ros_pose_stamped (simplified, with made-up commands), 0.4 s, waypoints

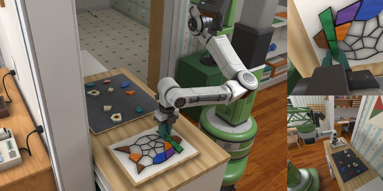R 689 232 45, 0 0 -100, 100 1 0, 24. Base. Camera 1259 920 818, -46 -70 -55, -84 54 3
pose: {position: {x: 0.6895, y: 0.2317, z: 0.0454}, orientation: {x: 0.702, y: 0.712, z: -0.001, w: 0.001}}
gripper: {position: 0.0239}
base: {forward: 0.0000, left: 0.0000, turn_left: 0.000}

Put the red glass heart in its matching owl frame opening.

pose: {position: {x: 0.6849, y: 0.1872, z: 0.0654}, orientation: {x: 0.750, y: 0.662, z: 0.000, w: 0.001}}
gripper: {position: 0.0379}
base: {forward: 0.0003, left: 0.0000, turn_left: 0.000}
